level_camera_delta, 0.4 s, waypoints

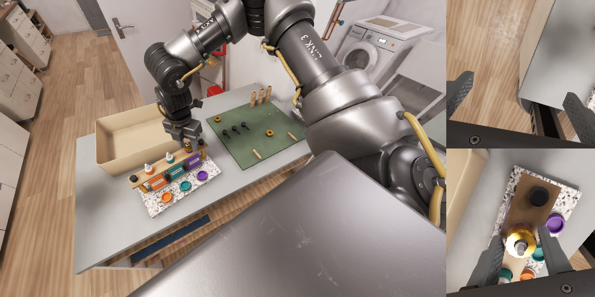R -126 459 360, 1 100 0, 94 -1 -34, 42. L -560 336 117, 0 100 0, 83 0 56, 110. Base. Head -34 53. Camera 604, 0 80 60, 100 0 0

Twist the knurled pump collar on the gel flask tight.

R500500500500392500500 L500500500 B500500500
